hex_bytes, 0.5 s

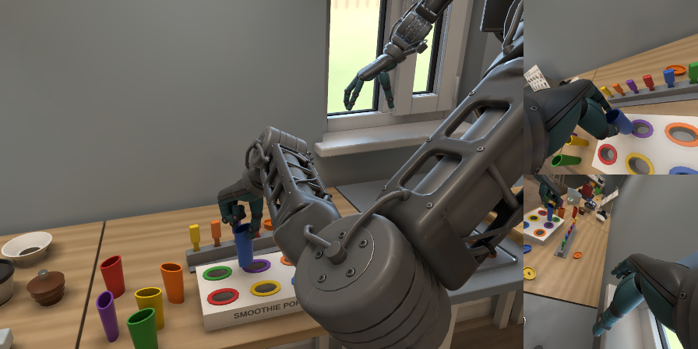R 296 275 1097, 0 100 0, -100 0 1, 96, tips 15 -12 123, 21 106 124, 4 106 125, -13 107 122. L -51 422 688, -1 100 0, 75 1 -66, 12, tips 15 -29 124, 15 -67 125, 6 -45 63, -10 -43 56. Base. Camera 568, -1 40 92, 100 4 0

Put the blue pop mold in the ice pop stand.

800800800800800800000800800800800800800800800800800800800A2AC3E7FE7F380EDF5FFF800800800800800800800800800800800800800800800
